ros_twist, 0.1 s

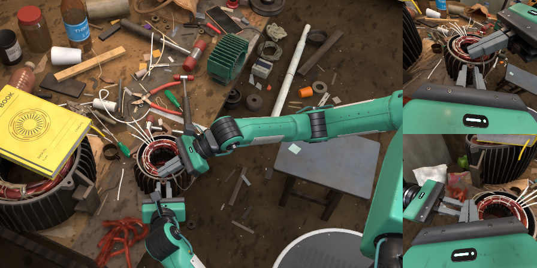R 671 94 159, 62 61 -50, 70 -71 0, 1. L 660 118 120, 43 -81 -40, -88 -47 0, 16. Camera 342 660 1339, 20 -51 -83, -91 -41 3

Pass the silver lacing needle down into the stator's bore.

right_twist: {linear: {x: -0.001, y: 0.000, z: 0.016}, angular: {x: 0.00, y: 0.00, z: 0.00}}
right_gripper: {position: 0.000}
left_twist: {linear: {x: 0.000, y: 0.000, z: 0.000}, angular: {x: 0.00, y: 0.00, z: 0.00}}
left_gripper: {position: 0.009}
